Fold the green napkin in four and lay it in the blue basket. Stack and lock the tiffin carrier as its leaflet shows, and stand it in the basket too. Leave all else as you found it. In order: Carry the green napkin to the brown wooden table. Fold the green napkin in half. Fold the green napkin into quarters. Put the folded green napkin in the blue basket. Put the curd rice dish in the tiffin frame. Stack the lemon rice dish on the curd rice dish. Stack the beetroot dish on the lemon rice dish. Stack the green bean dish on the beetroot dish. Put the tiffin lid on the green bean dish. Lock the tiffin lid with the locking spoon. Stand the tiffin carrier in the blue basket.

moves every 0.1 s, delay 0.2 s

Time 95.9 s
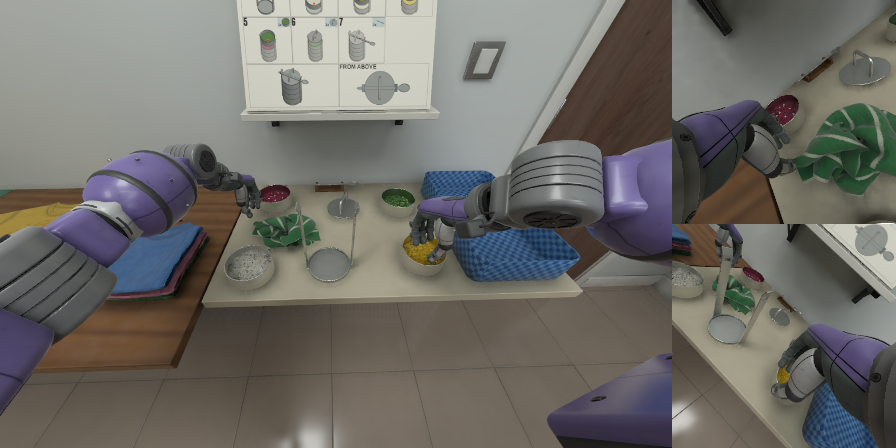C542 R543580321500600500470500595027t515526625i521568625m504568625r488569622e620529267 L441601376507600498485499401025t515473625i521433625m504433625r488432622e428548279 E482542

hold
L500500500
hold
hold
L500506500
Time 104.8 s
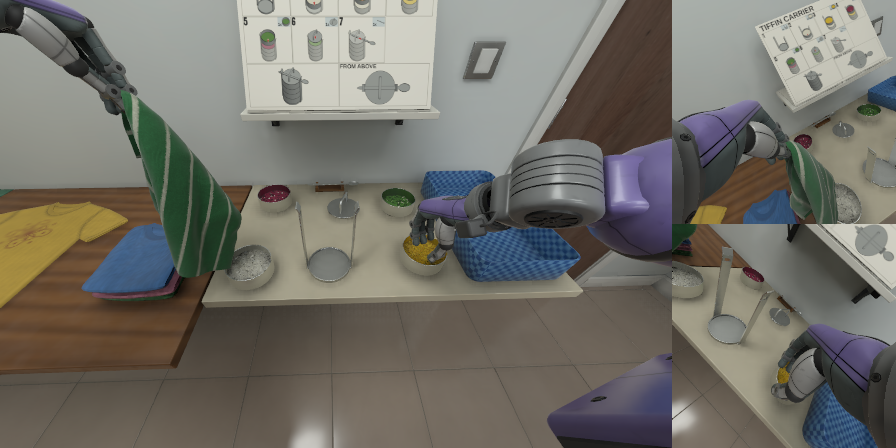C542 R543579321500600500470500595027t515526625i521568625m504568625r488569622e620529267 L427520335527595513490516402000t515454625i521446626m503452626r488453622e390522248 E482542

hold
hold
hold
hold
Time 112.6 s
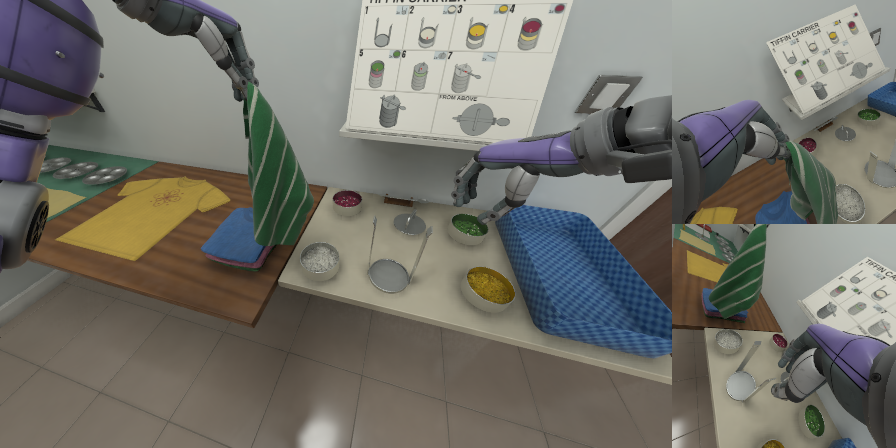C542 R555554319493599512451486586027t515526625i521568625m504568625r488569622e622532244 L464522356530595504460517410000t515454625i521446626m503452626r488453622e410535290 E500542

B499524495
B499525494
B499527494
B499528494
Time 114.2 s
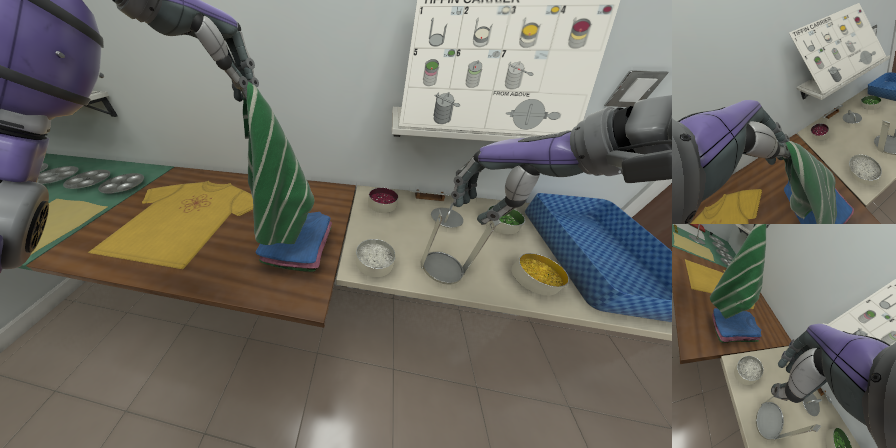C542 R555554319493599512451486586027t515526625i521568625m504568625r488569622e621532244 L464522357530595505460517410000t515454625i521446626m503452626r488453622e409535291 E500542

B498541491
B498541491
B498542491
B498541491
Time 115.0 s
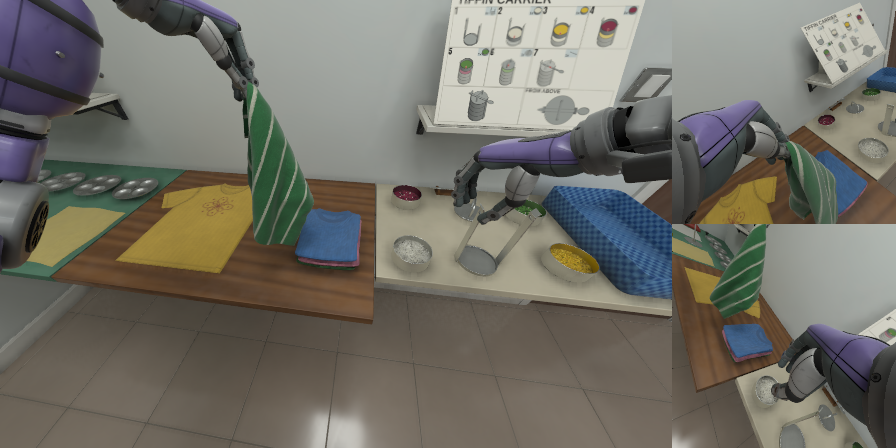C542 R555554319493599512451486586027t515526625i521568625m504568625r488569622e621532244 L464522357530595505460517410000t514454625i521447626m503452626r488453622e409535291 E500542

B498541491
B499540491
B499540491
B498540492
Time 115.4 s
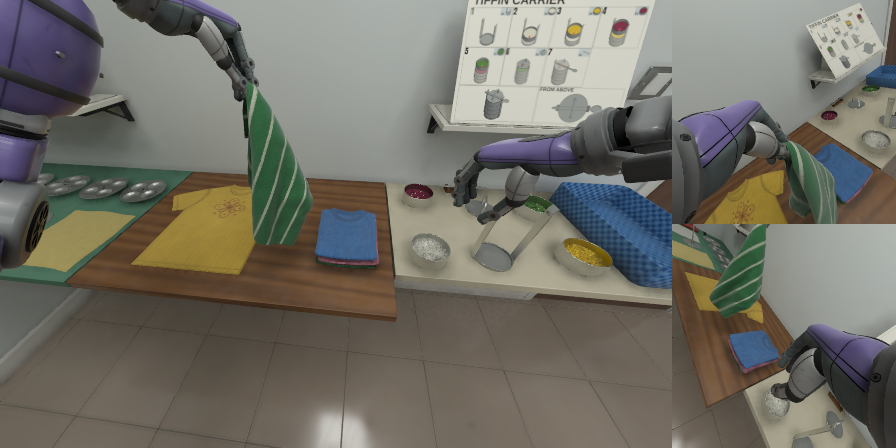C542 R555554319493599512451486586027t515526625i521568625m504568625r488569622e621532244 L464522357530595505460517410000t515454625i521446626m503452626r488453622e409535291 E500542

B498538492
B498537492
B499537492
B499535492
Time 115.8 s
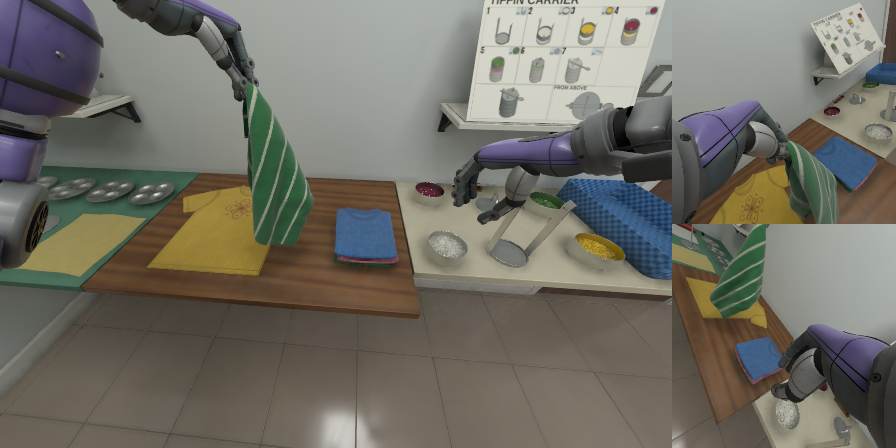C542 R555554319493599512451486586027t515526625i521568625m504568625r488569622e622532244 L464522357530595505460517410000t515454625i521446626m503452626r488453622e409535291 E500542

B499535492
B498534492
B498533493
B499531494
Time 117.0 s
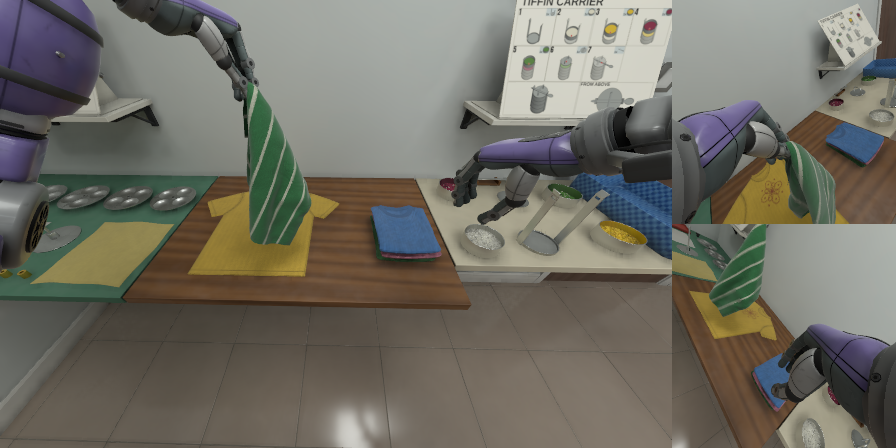C542 R555554319493599512451486586027t515526625i521568625m504568625r488569622e622532244 L464522357530595504460517410000t514454625i521446626m503452626r488453622e410535291 E500542

B499517496
B499515497
B499514497
B500512497
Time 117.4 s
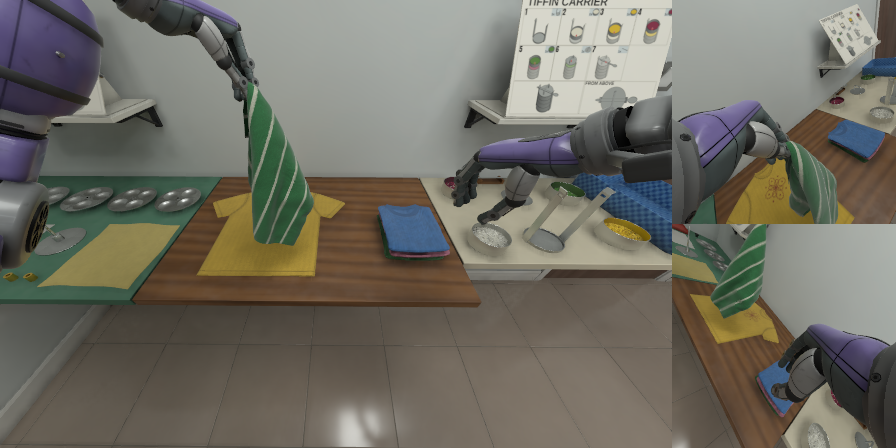C542 R555554319493599512451486586027t515526625i521568625m504568625r488569622e623532245 L464522357531595504460517410000t514454625i521446626m503451626r488453622e411535291 E500542

B500510498
B500508498
B499505499
B500503499
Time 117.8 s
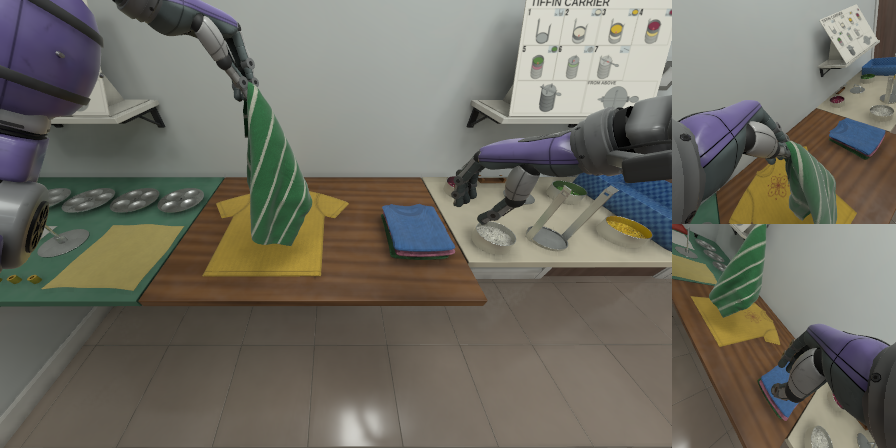C542 R555554319493599512451486586027t515526625i521568625m504568625r488569622e623532245 L464522357530595504460517410000t514454625i521446626m503451626r488453622e411535291 E500542

hold
hold
hold
hold
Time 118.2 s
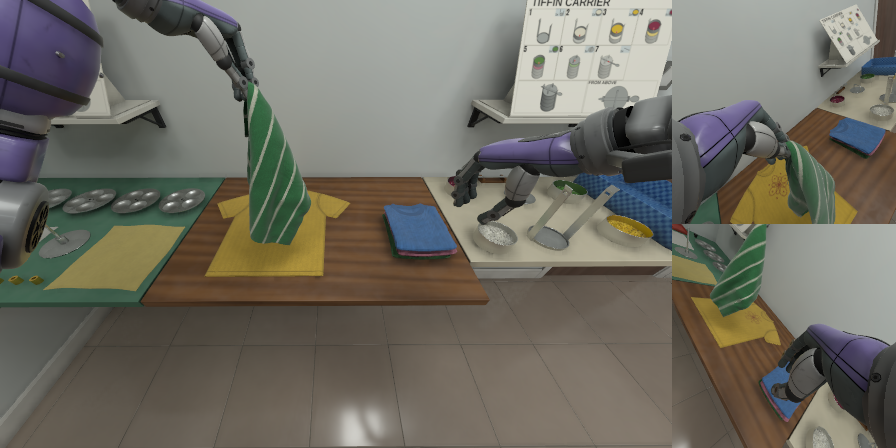C542 R555554319493599512451486586027t515526625i521568625m504568625r488569622e624532245 L464522357530595505460517410000t514454625i521446626m503451626r488453622e411535290 E500542

hold
hold
hold
hold
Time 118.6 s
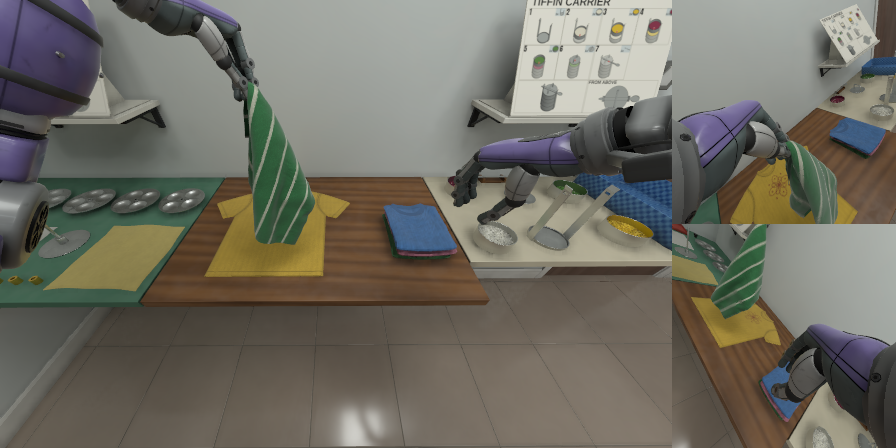C542 R555554319493599512451486586027t515526625i521568625m504568625r488569622e623532245 L464522357530595505460517410000t514454625i521446626m503451626r488453622e411535291 E500542

hold
hold
hold
hold
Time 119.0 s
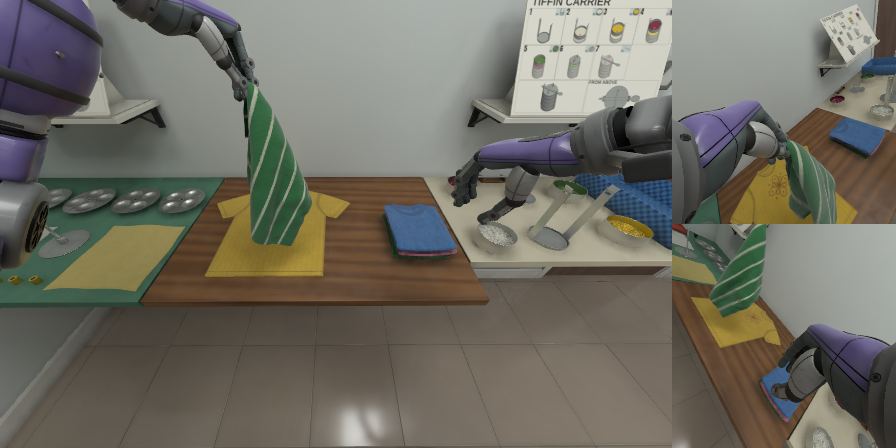C542 R555554319493599512451486586027t515526625i521568625m504568625r488569622e623532245 L464522357530595504460517410000t514454625i521446626m503451626r488453622e411535290 E500542

hold
hold
hold
hold
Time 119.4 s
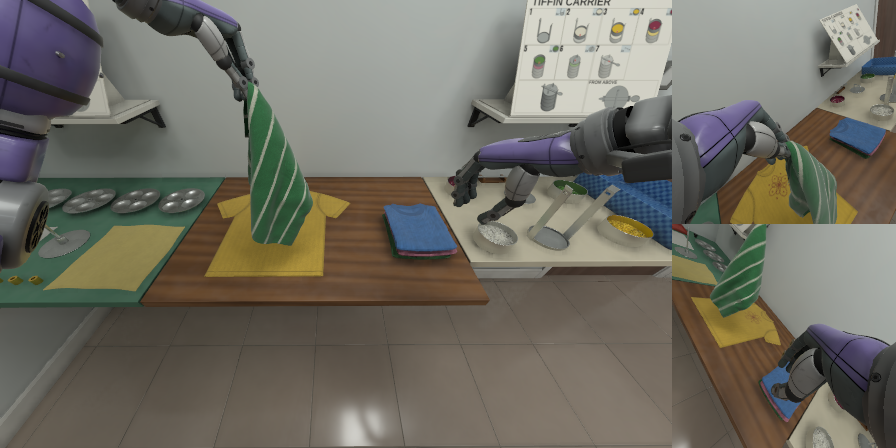C542 R555554319493599512451486586027t515526625i521568625m504568625r488569622e623532245 L464522357530595504460517410000t514454625i521446626m503451626r488453622e411535290 E500542

hold
hold
hold
hold
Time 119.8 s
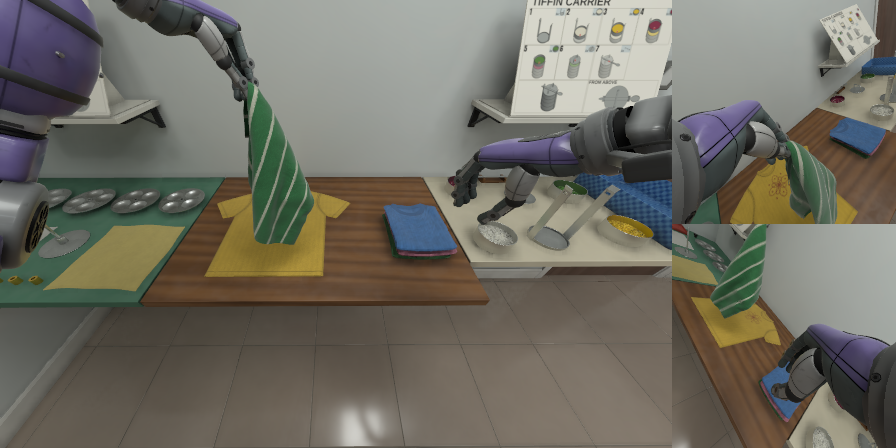C542 R555554319493599512451486586027t515526625i521568625m504568625r488569622e623532245 L464522357530595504460517410000t514454625i521446626m503451626r488453622e411535290 E500542

hold
hold
hold
hold
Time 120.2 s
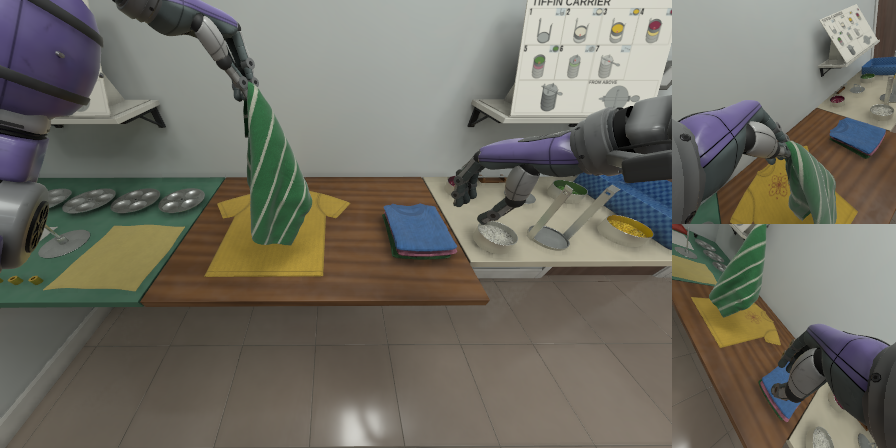C542 R555554319493599512451486586027t515526625i521568625m504568625r488569622e623532245 L464522357530595504460517410000t514454625i521446626m503451626r488453622e411535290 E500542

hold
hold
hold
hold
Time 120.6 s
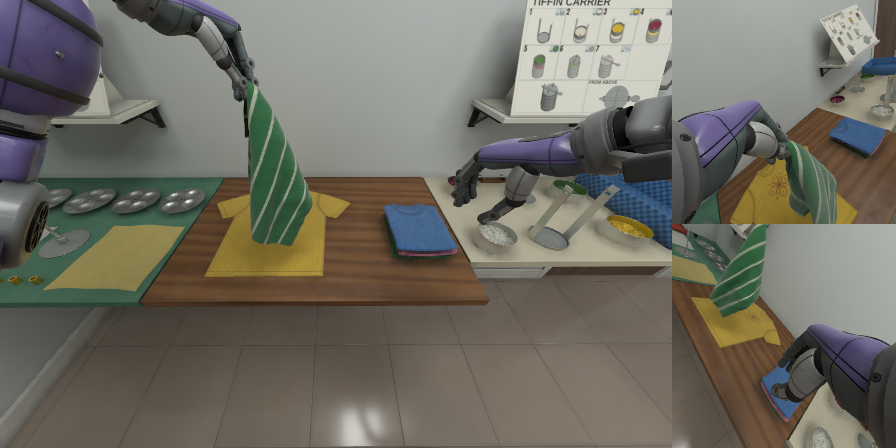C542 R555554319493599512451486586027t515526625i521568625m504568625r488569622e623532245 L464522357530595504460517410000t514454625i521446626m503451626r488453622e411535290 E500542

hold
hold
hold
hold
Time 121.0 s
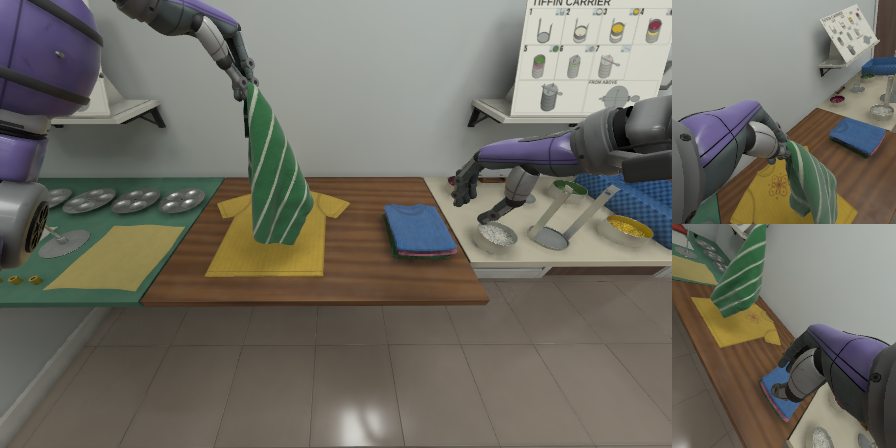C542 R555554319493599512451486586027t515526625i521568625m504568625r488569622e623532245 L464522357530595504460517410000t514454625i521446626m503451626r488453622e411535290 E500542

hold
hold
hold
hold
hold
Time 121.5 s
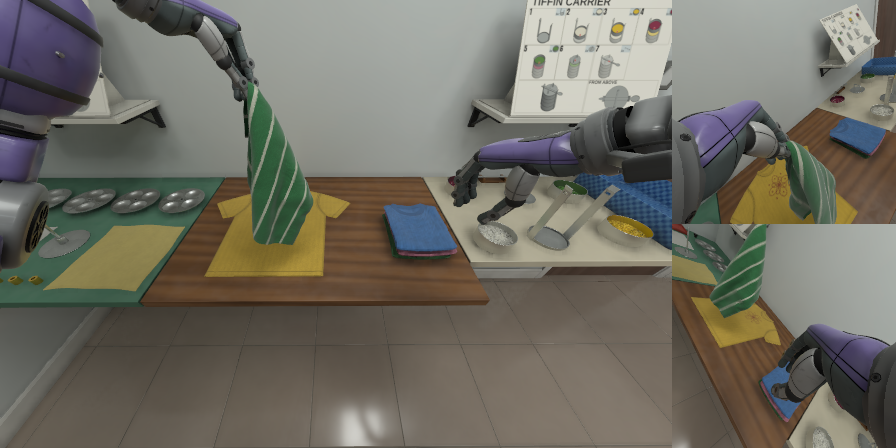C542 R555554319493599512451486586027t515526625i521568625m504568625r488569622e623532245 L464522357530595504460517410000t514454625i521446626m503451626r488453622e411535290 E500542

hold
hold
hold
hold
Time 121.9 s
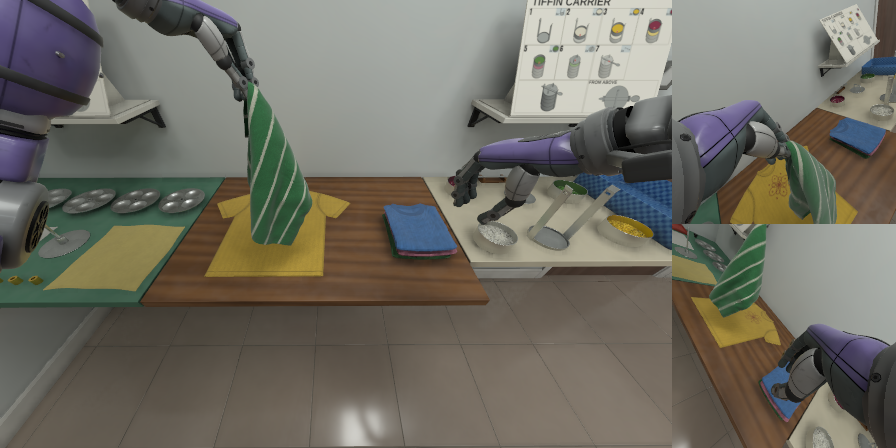C542 R555554319493599512451486586027t515526625i521568625m504568625r488569622e623532245 L464522357530595504460517410000t514454625i521446626m503451626r488453622e411535290 E500542

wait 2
R494504501499503505500 L501499500500501500500
R487508503499506510500 L503498499500503500500
R483512504498508513500 L506498498500505500500
R480514504498509515500 L509496497500507500500
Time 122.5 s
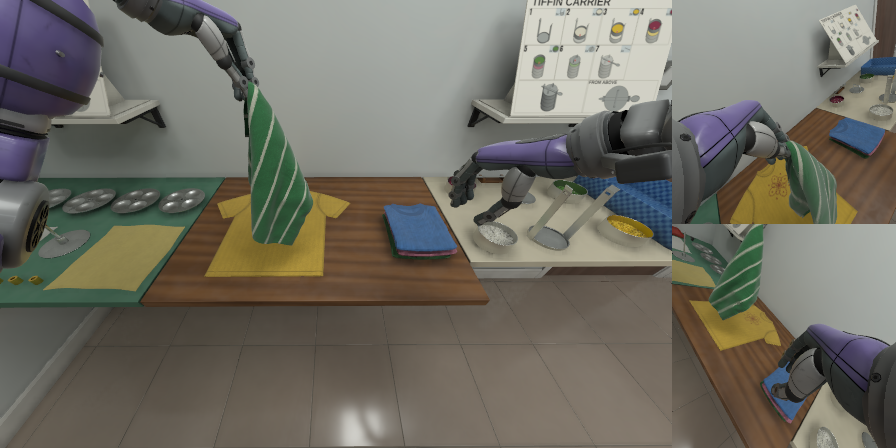C542 R552556320487598511456484588027t515526625i521568625m504568625r488569622e623533245 L464521356530595504458517411000t514454625i521446626m503451626r488453622e412534291 E500542

R480514504498510516500 L511495497500510500500
R480514504498510516500 L513494496500512500500
R479515503498510516500 L517493495500514500500
R478515503498510517500 L519492494500516500500
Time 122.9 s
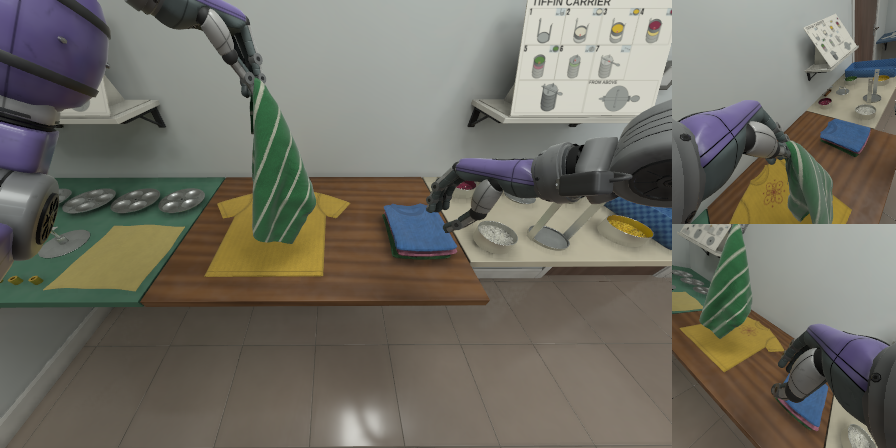C542 R543562322467594511473479594027t515526625i521568625m504568625r488569622e623536246 L469519355531595500447517417000t514453625i521446626m503451626r488453622e415533293 E500542

R479515504498510517500 L520491494500518500500
R479515504498510516500 L521491494500518500500
R479515503498510516500 L521491494500518499500
R478515503498510517500 L521491493500519500500
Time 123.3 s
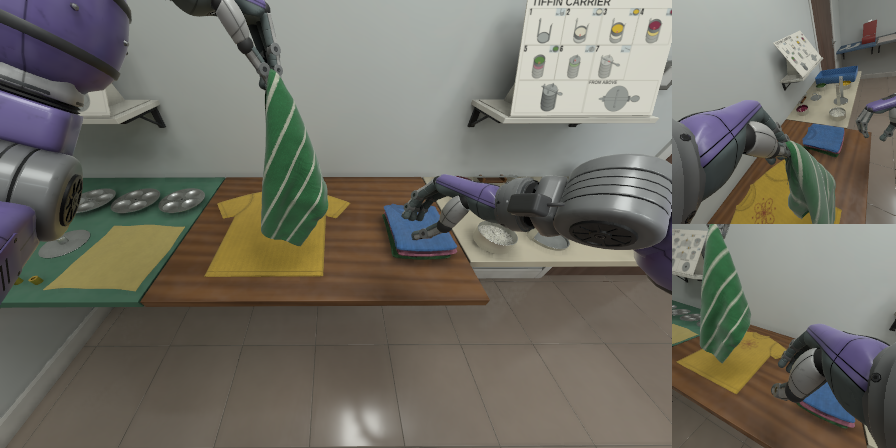C542 R533568323447584515492478597027t515526625i521568625m504568625r488569622e622542248 L477516352529595492428517433000t514453624i521446626m503451626r488453622e422528296 E500542

R479515503498510516500 L521491493500518500500
R479515503498510516500 L520492494500516500500
R478515503498510516500 L517493495500515500500
R479515503498510516500e486532506 L514494496500513500500
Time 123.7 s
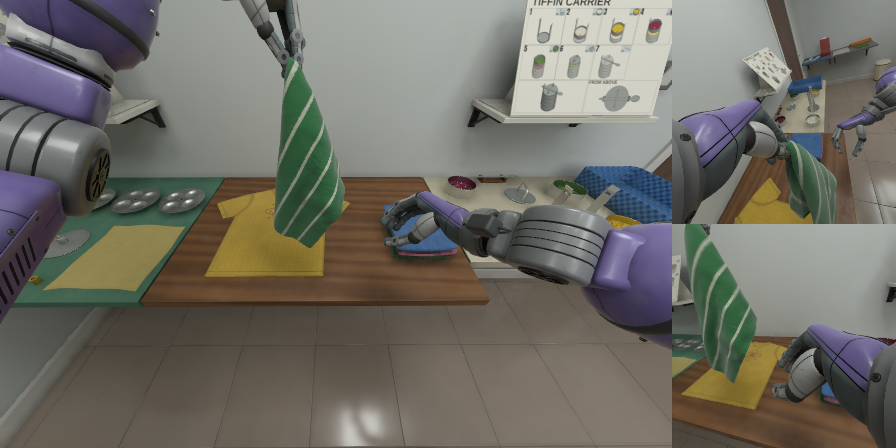C542 R523574325431569522512481597027t515526625i521568625m504568625r488569622e618552252 L486512349527595484413517454000t514453624i521446626m503451626r488453622e432522299 E500542

R478515503498510516500e483535505 L512495496500510500500
R478516502498510516500e479539503 L510496497500508500500
R478516502498510516500e476542499 L507497498500506500500
R479514502498510516500e473541496 L504498499500504500500
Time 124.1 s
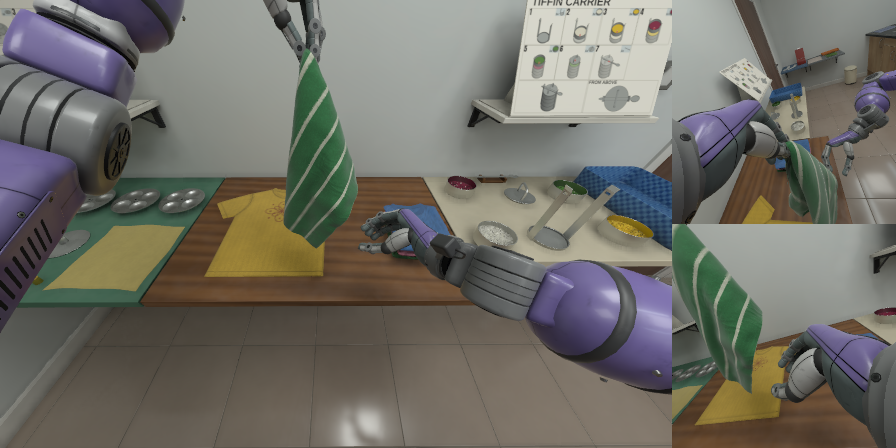C542 R513580326420552531529489595027t515526625i521568625m504568625r488569622e611567254 L491510347524595480406517469000t514453624i521446626m503451626r488453622e439517299 E500542

R480513501498509514500e473538494 Le500495499
R484511501499508511500e477530494 L500500500
R490507501499505507500 L500500500
hold
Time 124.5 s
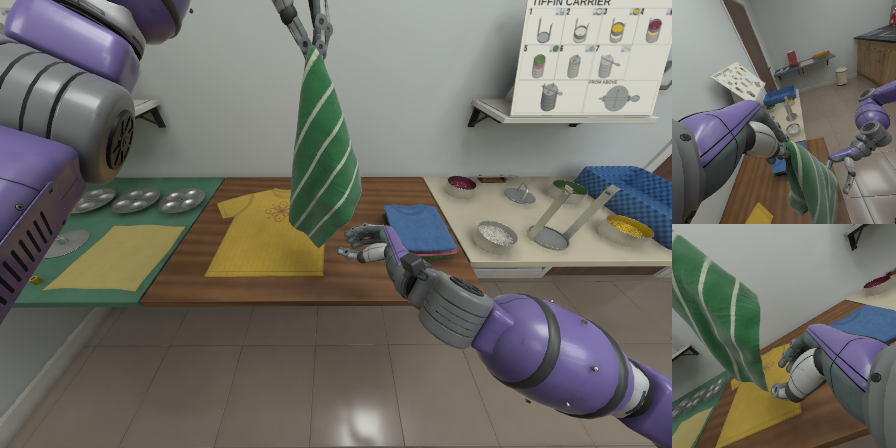C542 R505585328416536540543499590027t515526625i521568625m504568625r488569622e600583252 L492509346523595479405517473000t514453624i521446626m503451626r488453622e441515299 E500542

R500500500500500500500
hold
hold
hold
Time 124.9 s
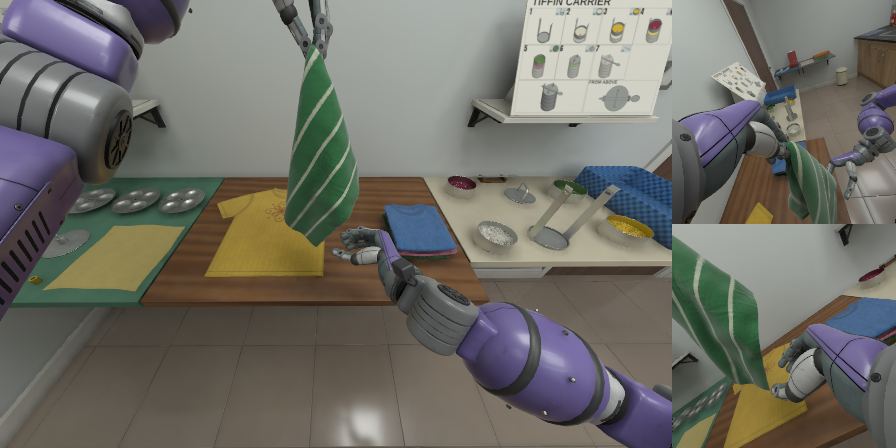C542 R504585328416534541544500590027t515526625i521568625m504568625r488569622e598584252 L492509346523595479405517472000t514453624i521446626m503451626r488453622e440515299 E500542

hold
hold
hold
hold
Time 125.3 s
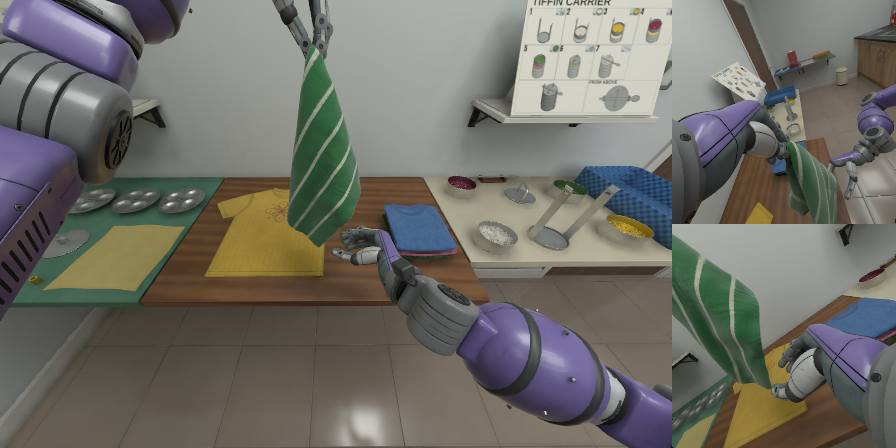C542 R504585328416534541544500590027t515526625i521568625m504568625r488569622e599584252 L492509346523595479405517472000t514453624i521446626m503451626r488453622e440515299 E500542

hold
hold
hold
hold
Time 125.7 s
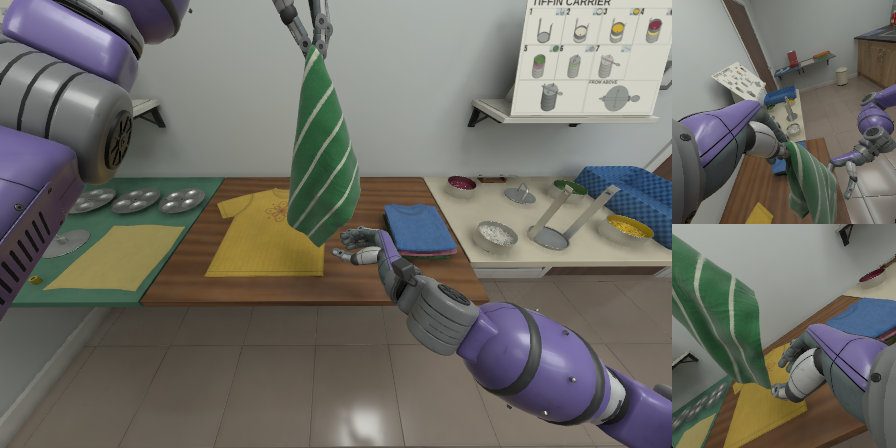C542 R504585328416534541544500590027t515526625i521568625m504568625r488569622e599584252 L492509347523595479405517472000t514453624i521446626m503451626r488453622e440515299 E500542

hold
hold
hold
hold
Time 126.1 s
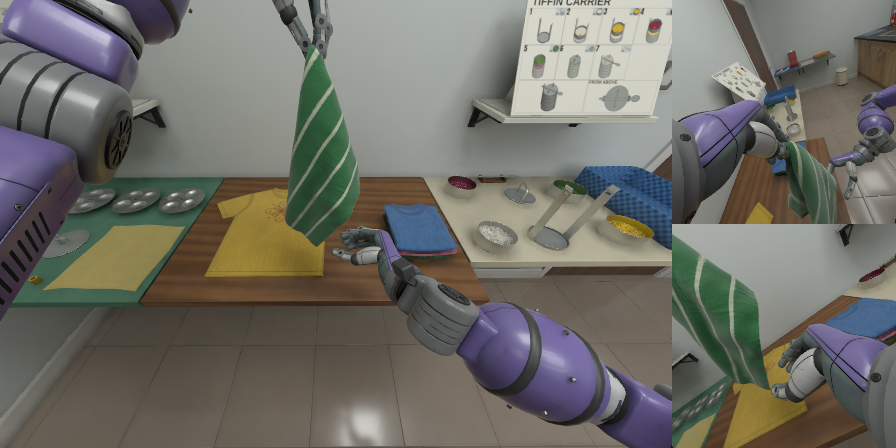C542 R504585328416534541544500590027t515526625i521568625m504568625r488569622e599584252 L492509347523595479405517472000t514453624i521446626m503451626r488453622e440515299 E500542

hold
hold
hold
hold
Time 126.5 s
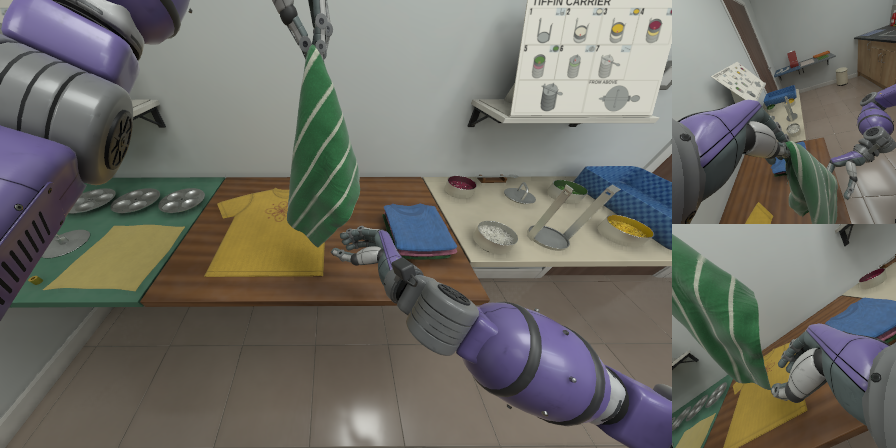C542 R504585328416534541544500590027t515526625i521568625m504568625r488569622e599584252 L492509347523595479405517472000t514453624i521446626m503451626r488453622e440515299 E500542

hold
hold
hold
hold
hold
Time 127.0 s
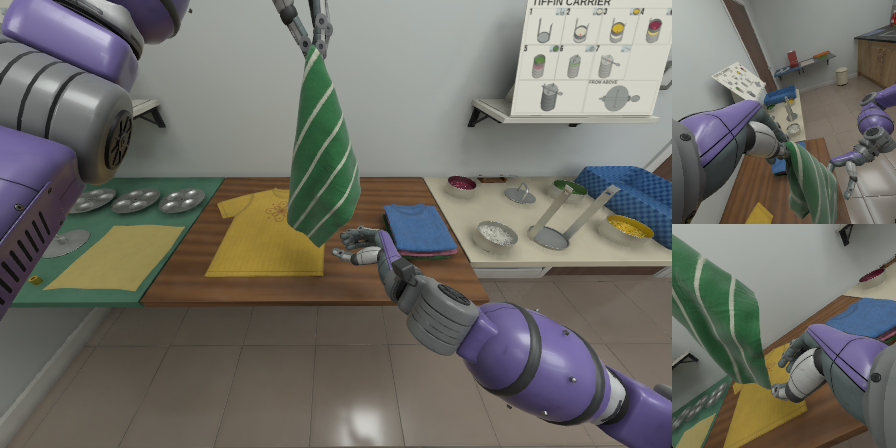C542 R504585328416534541544500590027t515526625i521568625m504568625r488569622e599584252 L492509347523595479405517472000t514453624i521446626m503451626r488453622e440515299 E500542

R499501501
R492503504500501500500
R484506509500502500500
R477509512501502500500
R474511514501502500500
R476510512e474511511
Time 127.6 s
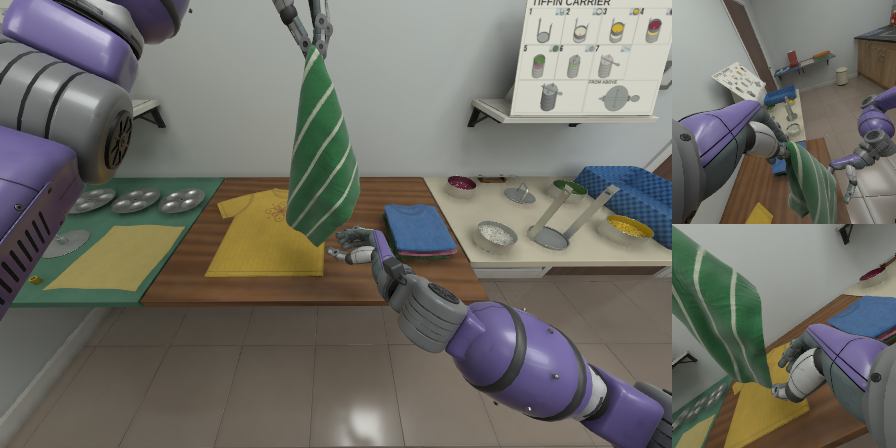C542 R500587330416534543546500589027t515526625i521568625m504568625r488569622e591589255 L492509347523595479405517472000t514453624i521446626m503451626r488453622e440515299 E500542

R482507509
R491504506
hold
hold
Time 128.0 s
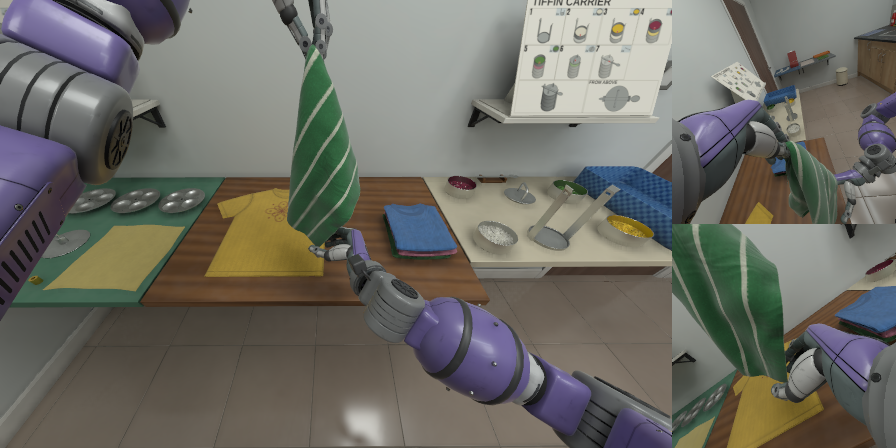C542 R491591335417534544547500588027t515526625i521568625m504568625r488569622e583592258 L492509347523595479405517472000t514453624i521446626m503451626r488453622e441515299 E500542

R500500499t500504500i500497500m500498500r500497500
Rt500506500i500495500m500496500r500495500
Ri500495500m500496500r500495500
Rt500505500i500495500m500496500r500495500
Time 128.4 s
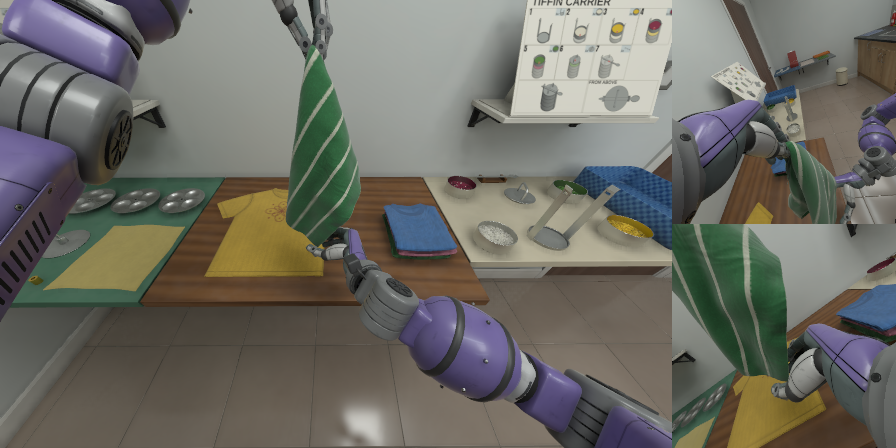C542 R490591335417534544547499588022t515529625i521566625m504566625r488566622e583592258 L492509347523595479405517472000t514453624i521446626m503451626r488453622e440515299 E500542

Rt500505500i500495500m500496500r500495500
Rt500505500i500495500m500496500r500495500
Rt500505500i500495500m500496500r500494500
Rt500505500i500495500m500496500r500494500
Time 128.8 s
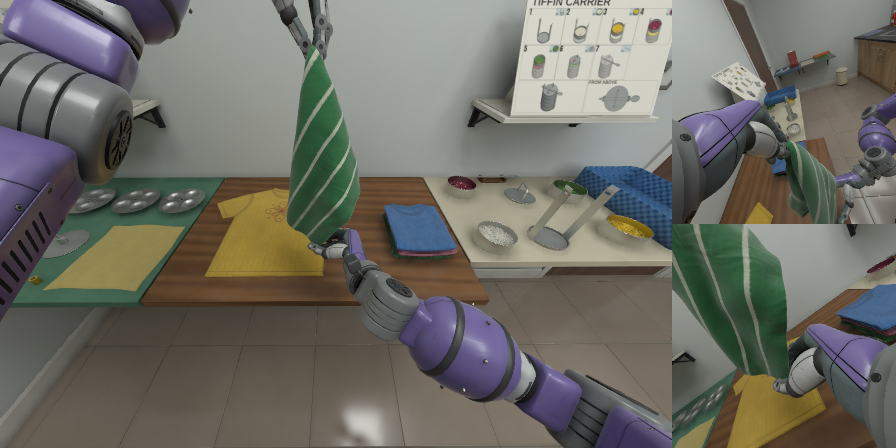C542 R490591335417534544547499588011t515535625i521559626m504561625r488560622e583592258 L492509347523595479405517472000t514453624i521446626m503451626r488453622e440515299 E500542

Rt500505500i500494500m500495500r500494500
Rt500505500i500494500m500495500r500494500
Rt499506500i500494499m500495500r500495500
Rt500506499i500493498m500495500r500494500
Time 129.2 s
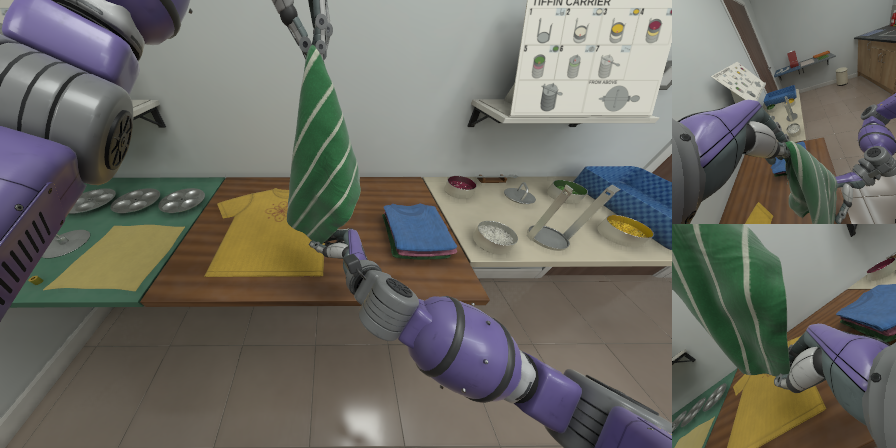C542 R490591335417534544547499588000t515540625i521554626m504556625r487553622e583592258 L492509347523595479405517472000t514453624i521446626m503451626r488453622e440515299 E500542

Rt500507499m500495500
Rt500503499i500497499m500495500
hold
Rt502520493i498488496m500495497
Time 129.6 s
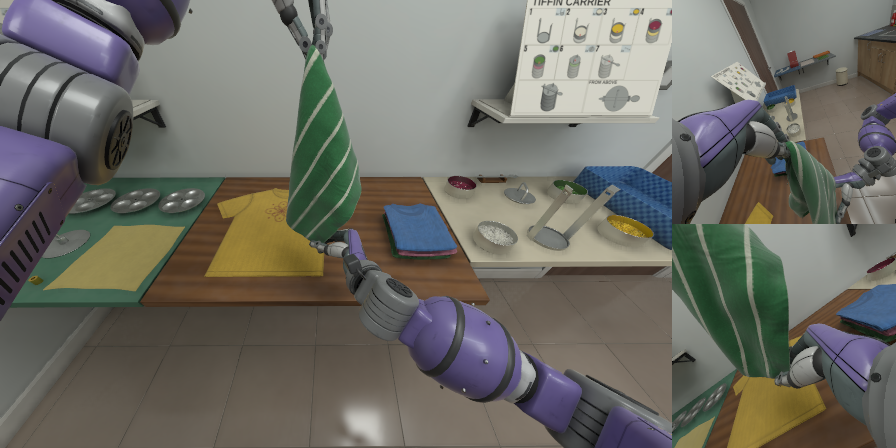C542 R490591335417534544547499588000t515540626i522553626m504551626r487547622e583592258 L492509347523595479405517472000t514453624i521446626m503451626r488453622e440515299 E500542

Rt505536482i497479490m501491494
Rt507547472i497473485m501488492
Ri497473485
hold
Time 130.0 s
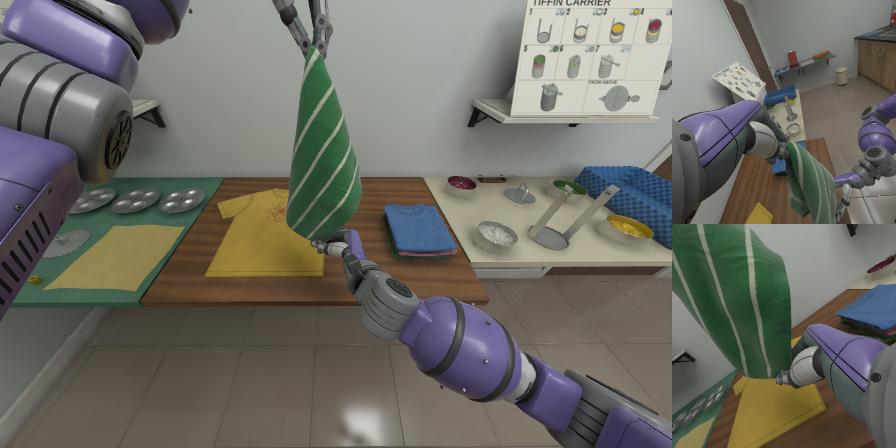C542 R490591335417534544547499588000t515544625i522551626m505550625r487547622e583592258 L492509347523595479405517472000t514453624i521446626m503451626r488453622e440515299 E500542

hold
hold
hold
hold
